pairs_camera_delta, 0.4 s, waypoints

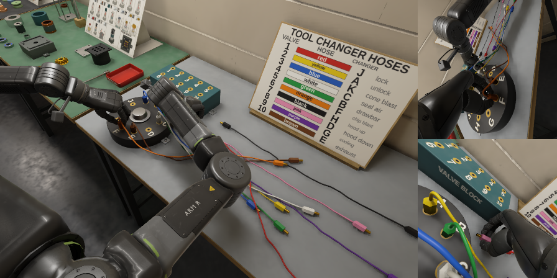R -71 -61 921, -1 68 74, 62 -58 53, 12, tips 15 29 124, 23 55 126, 6 57 125, -10 40 63, -21 40 56. L -289 -57 841, 8 49 87, -99 11 3, 6, tips 14 -36 124, 24 -58 126, 6 -56 125, -11 -43 56, -22 -41 51. Base. Camera 645, 0 -68 -73

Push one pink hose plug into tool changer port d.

R: position x=+1 y=+0 z=+0 rotation rx=-0.2 ry=+0.1 rz=+0.1 grip=-12 thumb thumb_x=+1 thumb_y=+17 thumb_z=-4 index index_x=-1 index_y=-8 index_z=-3 middle middle_x=+0 middle_y=-6 middle_z=-2 ring ring_x=+0 ring_y=+1 ring_z=-5 little little_x=+0 little_y=+1 little_z=-4 | L: position x=+0 y=-1 z=-1 grip=-6 thumb thumb_x=+3 thumb_y=-14 thumb_z=-5 index index_x=-2 index_y=+9 index_z=-4 middle middle_x=+0 middle_y=+5 middle_z=-3 ring ring_x=+0 ring_y=+0 ring_z=+1 little little_x=+1 little_y=+0 little_z=+1 | base forward=+0 left=+0 turn_left=+0.0
